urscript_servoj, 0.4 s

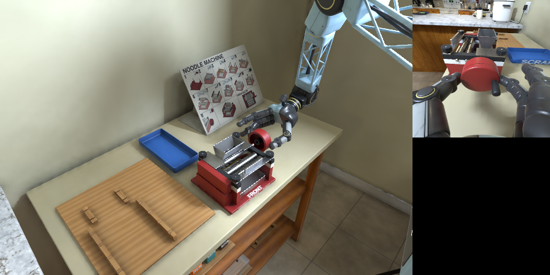R joints 30 68 -15 93 65 91 -77, 617 -192 88, 18 92 -34, 98 -19 -1, 76, tips 0 -53 176, 30 94 176, 0 46 178, -30 95 176. Torso joints 647. Base. Camera 274 587 697, 50 -64 -59, -80 -60 -3
servoj([0.5252, 1.1798, -0.2652, 1.6261, 1.1400, 1.5909, -1.3465])
rq_move(128)
set_thumb([0.000, -0.053, 0.176])
set_index([0.030, 0.094, 0.176])
set_middle([0.000, 0.046, 0.178])
set_ring([-0.030, 0.095, 0.176])
set_torso([0.647])
set_base([0.000, 0.000, 0.0000])

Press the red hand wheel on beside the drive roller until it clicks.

servoj([0.5151, 1.1726, -0.2593, 1.6436, 1.1523, 1.5730, -1.3408])
rq_move(153)
set_thumb([0.000, -0.023, 0.170])
set_middle([0.000, 0.003, 0.165])
set_ring([-0.030, 0.096, 0.176])
set_base([0.000, 0.000, 0.0001])
